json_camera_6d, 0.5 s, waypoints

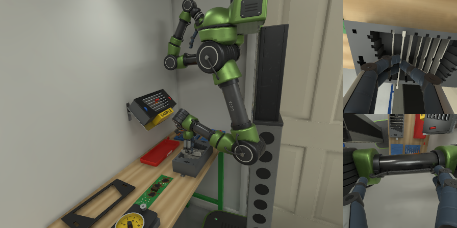R 190 -428 1145, 8 95 30, -92 -6 40, 126, tips 0 -75 146, 12 74 147, -12 74 147. L 109 210 1053, 10 95 30, 49 -31 81, 0, tips 0 8 145, 12 -6 146, -12 -7 146. Base. Camera 1471, -7 -95 -31
{"right": {"position": [0.190, -0.428, 1.145], "rotation": [-0.396, 0.309, -0.865, -0.915, -0.055, 0.399], "gripper": 0.126, "thumb": [0.000, -0.075, 0.146], "index": [0.012, 0.074, 0.147], "middle": [-0.012, 0.074, 0.147]}, "left": {"position": [0.109, 0.210, 1.053], "rotation": [-0.866, -0.062, 0.496, 0.489, -0.312, 0.815], "gripper": 0.000, "thumb": [0.000, 0.008, 0.145], "index": [0.012, -0.006, 0.146], "middle": [-0.012, -0.007, 0.146]}, "base": [0.000, 0.000, 0.000]}

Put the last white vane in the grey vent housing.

{"right": {"position": [0.190, -0.428, 1.145], "rotation": [-0.396, 0.308, -0.865, -0.915, -0.054, 0.400], "gripper": 0.126, "thumb": [0.000, -0.075, 0.146], "index": [0.012, 0.074, 0.147], "middle": [-0.012, 0.074, 0.147]}, "left": {"position": [0.111, 0.213, 1.055], "rotation": [-0.868, -0.077, 0.490, 0.492, -0.259, 0.831], "gripper": 0.000, "thumb": [0.000, -0.007, 0.137], "index": [0.012, 0.008, 0.139], "middle": [-0.012, 0.004, 0.141]}, "base": [0.000, 0.000, 0.000]}
